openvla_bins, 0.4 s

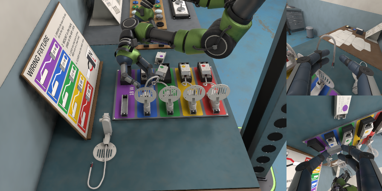R 14 -254 1178, 8 100 6, 96 -6 -27, 22, tips 0 -20 145, 12 24 147, -12 15 145. L -2 -45 871, 46 81 -36, -86 29 -43, 24, tips 0 21 145, 12 -20 147, -12 -20 146. Base. Camera 764, -3 -73 -69

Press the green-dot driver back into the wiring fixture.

128 128 128 128 128 128 15 128 128 128 128 128 128 128 128 128 128 93 174 179 152 161 51 128 128 128 128 128 128 128 128 128 128 128 128
